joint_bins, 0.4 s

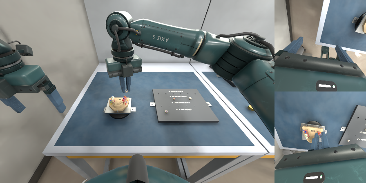R joints 101 6 -82 82 -80 100 -124, 434 45 97, -1 1 -100, 37 -93 -1, 9. L joints -7 125 26 128 -53 81 -134, 311 277 124, 0 0 -100, 0 -100 0, 110. Torso joints 271. Base. Head 0 40. Camera 114 0 348, 77 0 -64, 0 -100 0

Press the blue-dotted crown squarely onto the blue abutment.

130 98 126 99 127 126 142 1 128 128 128 128 128 128 128 255 128 128 128 128 128 128
